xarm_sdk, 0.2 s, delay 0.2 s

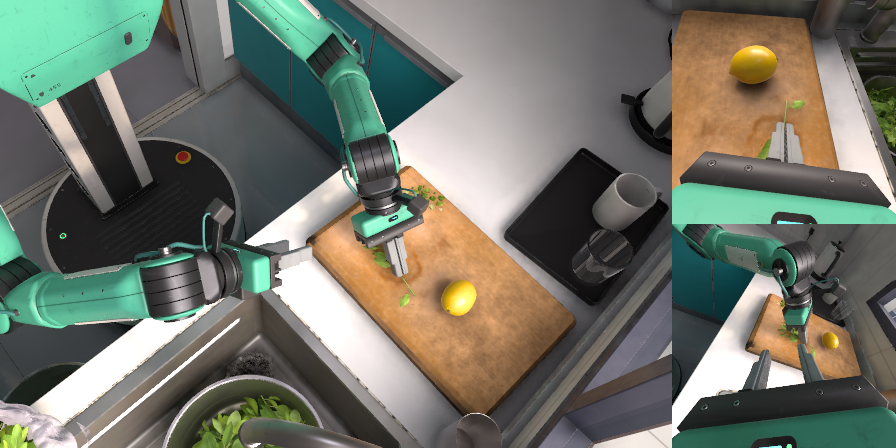R 633 26 166, 13 86 -50, 81 20 55, 40. L 741 180 49, 63 -17 -76, -26 -97 0, 2. Camera 908 -222 935, -30 38 -88, 69 72 7
right.set_servo_cartesian([633.1, 25.6, 165.6, 131.9, -42.1, 140.4])
right.set_gripper_position(310)
left.set_servo_cartesian([741.0, 180.3, 49.4, 180.0, -40.4, -14.9])
left.set_gripper_position(13)

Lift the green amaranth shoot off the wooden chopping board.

right.set_servo_cartesian([635.8, 28.9, 166.7, 130.8, -39.3, 142.7])
left.set_servo_cartesian([739.6, 179.3, 69.2, 178.6, -40.4, -14.1])
left.set_gripper_position(36)
